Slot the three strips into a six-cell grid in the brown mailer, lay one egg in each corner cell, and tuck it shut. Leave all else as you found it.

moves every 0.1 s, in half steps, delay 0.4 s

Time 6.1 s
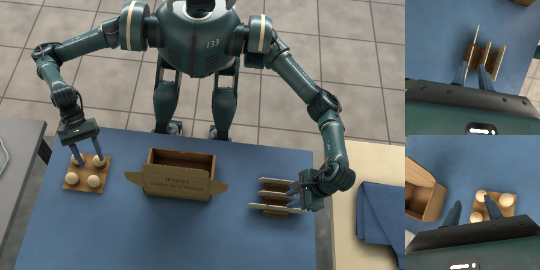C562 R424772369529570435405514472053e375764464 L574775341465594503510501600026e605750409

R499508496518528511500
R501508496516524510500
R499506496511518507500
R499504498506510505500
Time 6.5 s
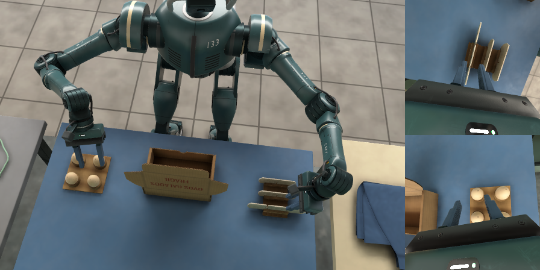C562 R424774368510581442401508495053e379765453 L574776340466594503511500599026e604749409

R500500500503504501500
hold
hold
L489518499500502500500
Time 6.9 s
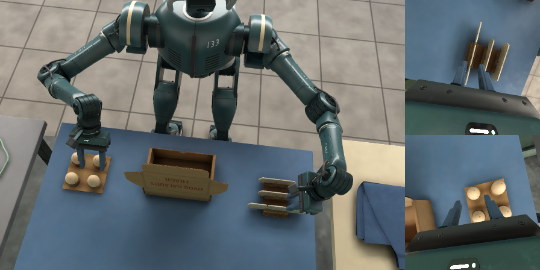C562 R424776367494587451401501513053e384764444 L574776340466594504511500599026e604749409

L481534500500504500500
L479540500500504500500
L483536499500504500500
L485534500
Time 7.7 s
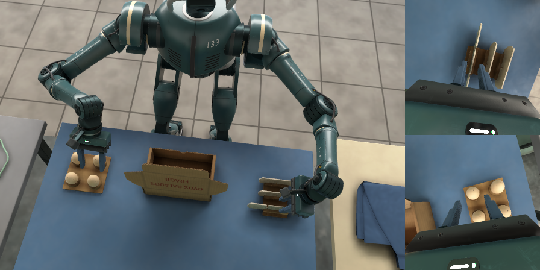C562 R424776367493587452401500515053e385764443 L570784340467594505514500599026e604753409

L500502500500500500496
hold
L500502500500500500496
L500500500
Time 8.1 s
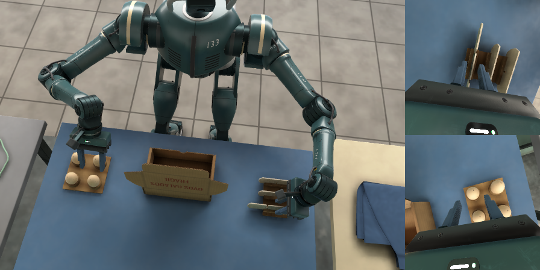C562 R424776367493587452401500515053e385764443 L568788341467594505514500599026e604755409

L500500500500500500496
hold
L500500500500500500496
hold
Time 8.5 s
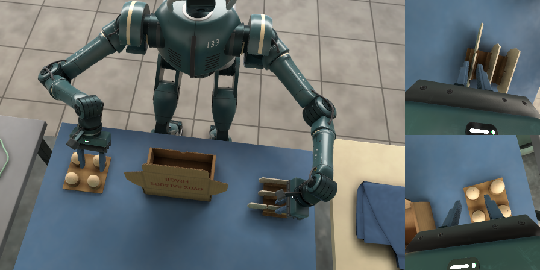C562 R424776367493587452401500515053e385764443 L568788341466594505514500599018e604756409

L500500500500500500497
hold
L500500500500500500497
hold
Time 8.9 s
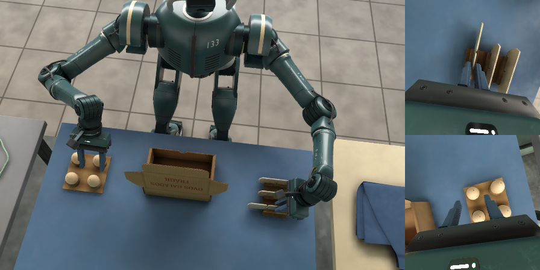C562 R424776367493587452401500515053e385764443 L568788341466594505514500599010e604756409

hold
hold
hold
L500500500500500500506
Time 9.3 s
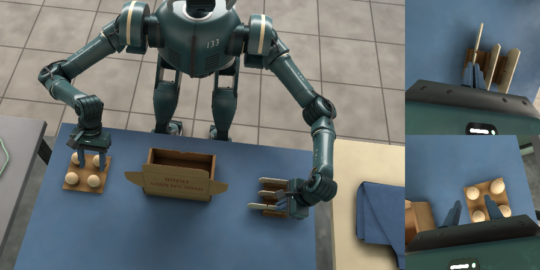C562 R424776367493587452401500515053e385764443 L568788341466594505514500599002e604756409

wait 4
L500478500
L500454500
L497430503
L490420514501500502500e504454501
L470436539e526462515
L449464564e537486526
L435484575
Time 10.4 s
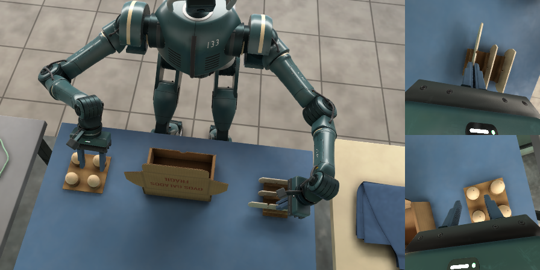C562 R424776367493587452401500515053e385764443 L568783341467594505514500599002e603753408

L429492574
L420494567
L412496554
L402500537502500499500
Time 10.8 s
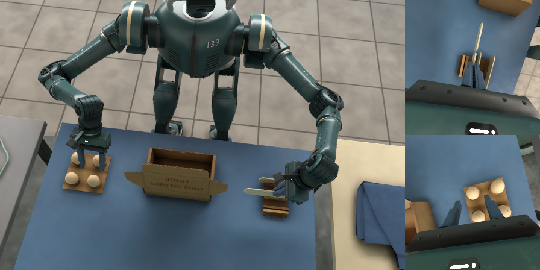C562 R424776367493587452401500515053e385764443 L562770349466594504514501599002e608746411

L398502523502498499500
L396502516
L397502511
L398502509
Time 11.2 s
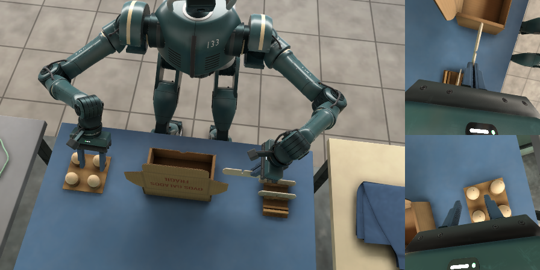C562 R424776367493587452401500515053e385764443 L545768363466594504514501599002e609748412

L399502511500498500500
L399502511
L400502510
L419502508
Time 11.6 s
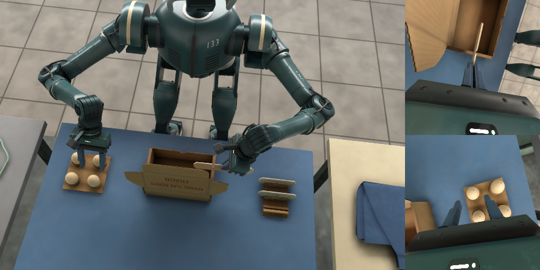C562 R424776367493587452401500515053e385764443 L522769367467594504513500599002e597748404

L441500506
L470500503
hold
L500500500
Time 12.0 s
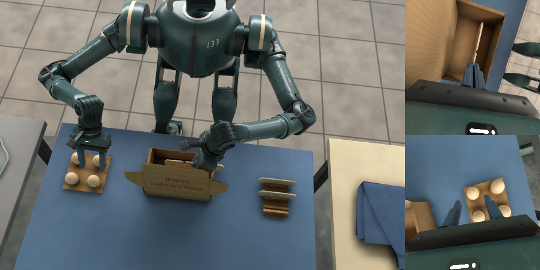C562 R424776367493587452401500515053e385764443 L500769370467594504512500599002e581746398

L500500500500498500500
hold
hold
L500514494500504500500
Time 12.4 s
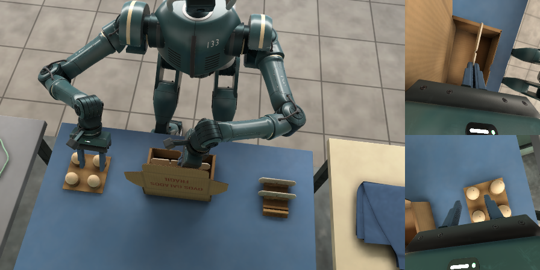C562 R424776367493587452401500515053e385764443 L492769371466594504512500599002e575746397

L500530487500506500500
L501542489
L501546496
L499548498
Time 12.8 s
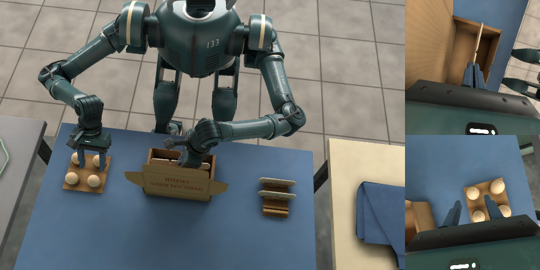C562 R424776367493587452401500515053e385764443 L492769371466594504512500599002e575746397

L499548498
L500540500
L502530499
L502524499
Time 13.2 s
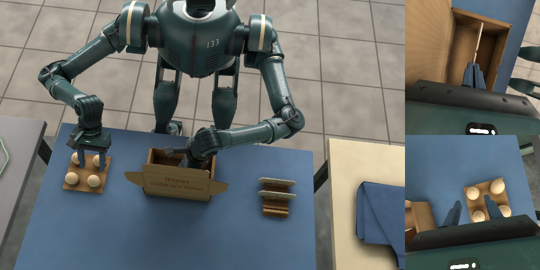C562 R424776367493587452401500515053e385764443 L492779369467594505514500599002e575750397

L500518500500500500514
L500510500
hold
L500500500
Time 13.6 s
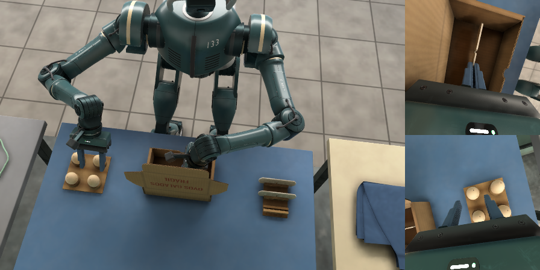C562 R424776367493587452401500515053e385764443 L492787369466594505514500599002e577754397

hold
hold
hold
hold
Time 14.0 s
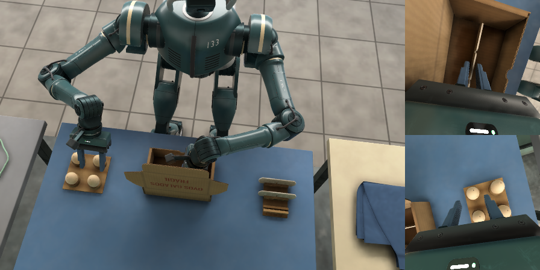C562 R424776367493587452401500515053e385764443 L492789369466594505514500599016e577756398

hold
hold
hold
hold
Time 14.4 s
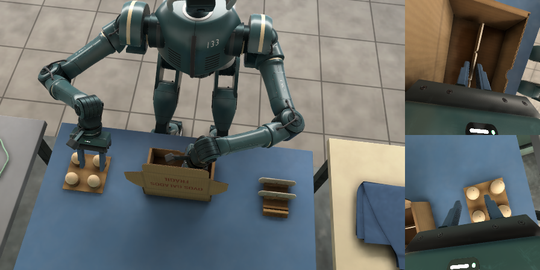C562 R424776367493587452401500515053e385764443 L492789369466594505514500599016e577756398

hold
hold
hold
hold
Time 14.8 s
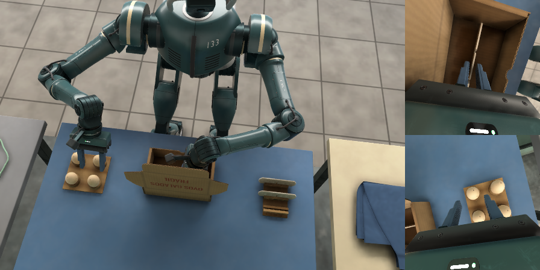C562 R424776367493587452401500515053e385764443 L492789369466594505514500599016e577756398

L500496500
L500478500
L501456502500500500510
L509434508
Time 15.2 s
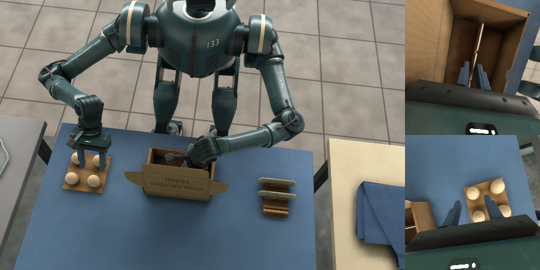C562 R424776367493587452401500515053e385764443 L492789369466594505514500599016e577756398

L524426511
L558448505
L589478497
L605492493
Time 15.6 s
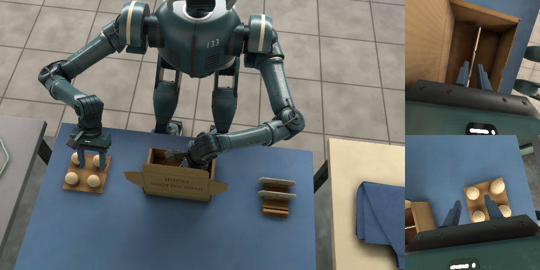C562 R424776367493587452401500515053e385764443 L492782369466594505514500599023e576753397

L606496492
L606498492
L606498490
L605498488
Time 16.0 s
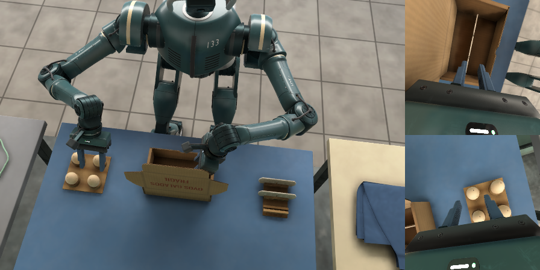C562 R424776367493587452401500515053e385764443 L507773369467594504513500599026e585749399

L605498486
L605502482499500498500
L603506474
L601510467
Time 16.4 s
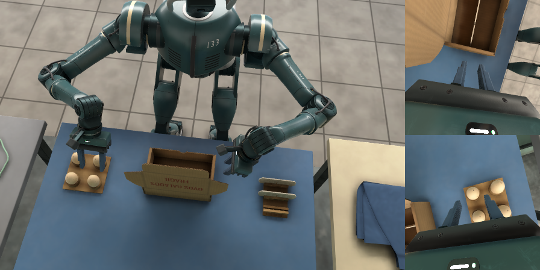C562 R424776367493587452401500515053e385764443 L531772367466594504514500599026e602750407

L597512462
L596514458499498498500
L592516459
L577512466
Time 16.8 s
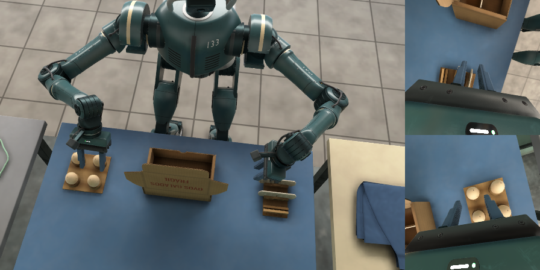C562 R424776367493587452401500515053e385764443 L553773362467594505514500599026e612750415

L555508475
L527504485
L509502495
hold
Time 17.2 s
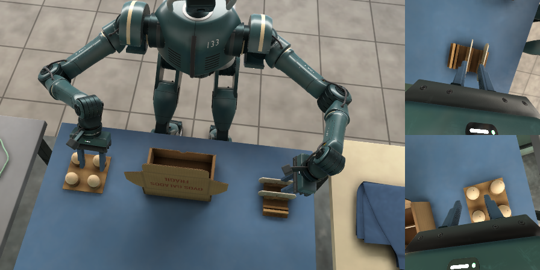C562 R424776367493587452401500515053e385764443 L574776353467594505513500599026e615750418

hold
hold
hold
hold
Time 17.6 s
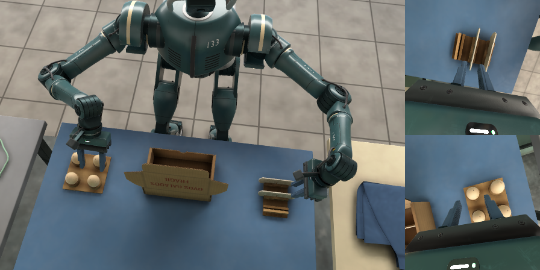C562 R424776367493587452401500515053e385764443 L579776351468594505513500599026e615749417

hold
hold
hold
hold
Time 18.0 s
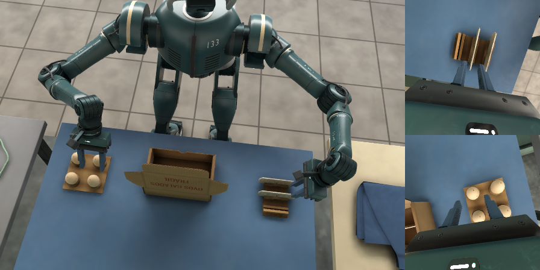C562 R424776367493587452401500515053e385764443 L579776351468595504513500599026e615749417

hold
hold
hold
L492516500
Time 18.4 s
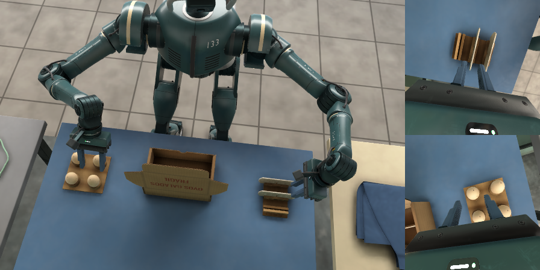C562 R424776367493587452401500515053e385764443 L579776351468595504513500599026e615749418

L485534500498502501500
L485540500
L486536502
L488532502
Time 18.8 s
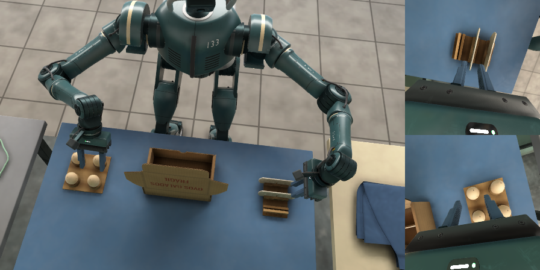C562 R424776367493587452401500515053e385764443 L579777351468595504513500599026e615749418

L490528501
L494516500
hold
hold
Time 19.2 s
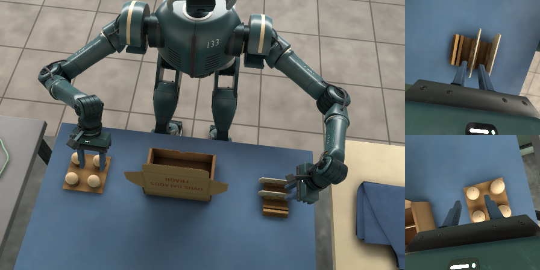C562 R424776367493587452401500515053e385764443 L576785351467594504514501599026e616753419

L500498500500500500496
L500500500
L500500500500500500496
L500502500500500500496
hold
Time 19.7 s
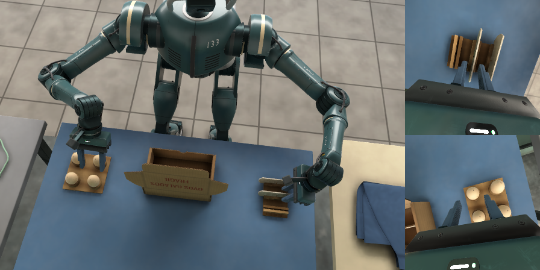C562 R424776367493587452401500515053e385764443 L575788351467594504514501599026e616754419

L500500500500500500496
hold
L500500500500500500496
L500500500
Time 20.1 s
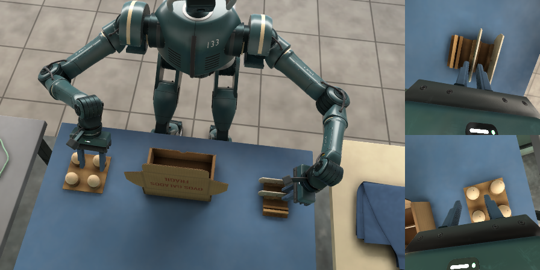C562 R424776367493587452401500515053e385764443 L575788351467594504514501599018e616754419

L500500500500500500497
hold
L500500500500500500497
hold
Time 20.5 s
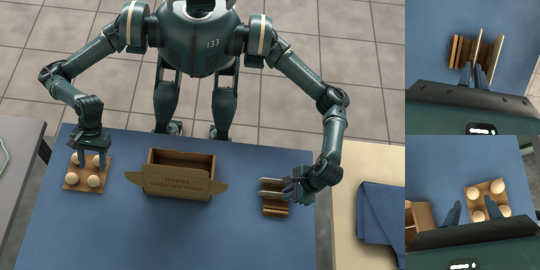C562 R424776367493587452401500515053e385764443 L575788351467594504514501599010e616754419

hold
hold
hold
L500478500500500500506
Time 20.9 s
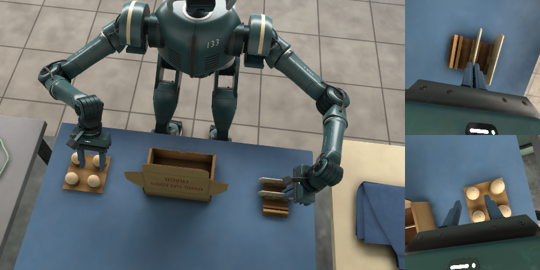C562 R424776367493587452401500515053e385764443 L575788351467594504514501599002e616754419

L498454501
L496430501500498500500
L492422507500494500500
L474440523500484500500
L456468539500472500500
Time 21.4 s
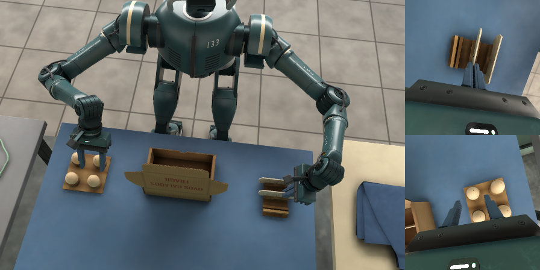C562 R424776367493587452401500515053e385764443 L575785351467594504514500599002e616754419

L449486545503466501500e524494524
L447492546503464501500e522498525
L445492546501464502500
L445494544501464502500
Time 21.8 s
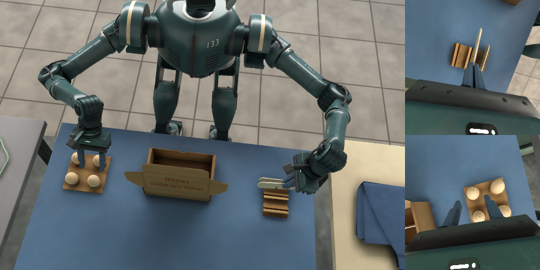C562 R424776367493587452401500515053e385764443 L571771354468595501505501600002e615749418

L443494539503464501500
L439496534503466501500
L435498526502466499500
L431498519500464500500
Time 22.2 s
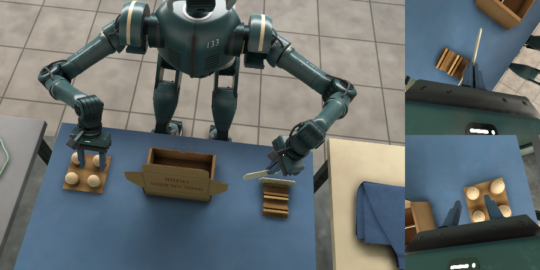C562 R424776367493587452401500515053e385764443 L559769365468595492478501597002e620748422

L424500511500464500500
L421502508501464502500
L420502506501464502500
L420500506500464500500
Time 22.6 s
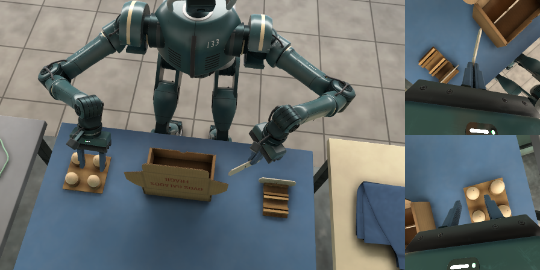C562 R424776367493587452401500515053e385764443 L545768372472595484453501588002e618748421

L420500504500464500500
L421502503500464500500
L422502505500464500500
L420502506501464502500
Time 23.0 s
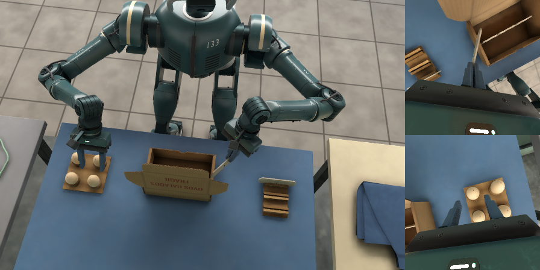C562 R424776367493587452401500515053e385764443 L528768374477594477430501572002e608747411

L420502506501464502500
L420502506500466500500e416462480
L423500507500466500500e419452488
L426500506501466502500e418466492
